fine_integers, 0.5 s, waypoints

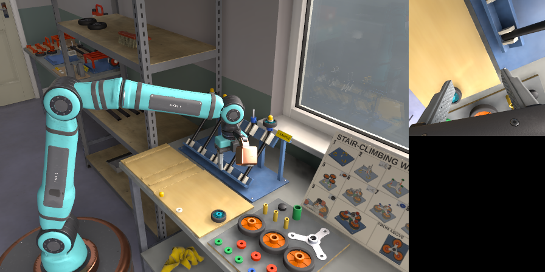R 527 510 159, -1 1 -100, 39 92 0, 69. Base. Camera 1237 -387 924, -60 63 -49, 74 68 -2
52689,50956,15902,-6195,-30737,-72,6945,0,0,0

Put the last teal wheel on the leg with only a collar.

57976,37930,5978,-8289,-30297,48,6945,0,-3,4
